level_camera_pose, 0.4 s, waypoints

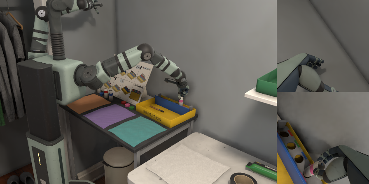R 270 651 1507, -9 99 6, 57 0 82, 17, tips 13 25 104, 20 55 104, 5 56 105, -8 36 47. L -282 127 1844, 26 58 77, 19 75 -63, 80, tips 12 7 104, 18 -85 106, 3 -86 105, -11 -86 102. Base. Camera 757, 0 38 93, 100 0 0
R568663627491599506557500582017t500500500i500500500m500500500r500500500 L429532711526558577519575437080t500500500i500500500m500500500r500500500 B500500500

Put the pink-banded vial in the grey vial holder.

R567665627491599506557500582003t500509498i499497499m501494498 Li500500499
